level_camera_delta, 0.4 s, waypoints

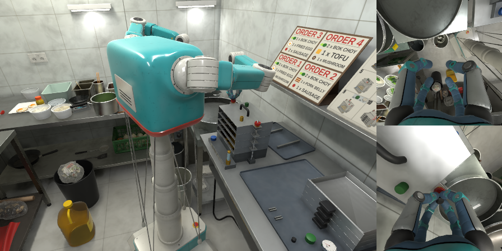R 248 487 1113, 2 100 1, -27 0 96, 8, tips 0 -9 122, 10 0 123, 0 12 122, -11 0 121. L -39 425 1315, 0 100 0, 75 0 -66, 40, tips 0 26 123, 26 0 123, 0 -27 123, -27 0 123. Base. Camera 746, -1 52 86, 100 2 0

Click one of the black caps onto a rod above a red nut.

R499506501500500500492t500521485i469500475m500470477r530500476 L500500500500500500499t500500500i501500500m500500500r500500500 B500500500
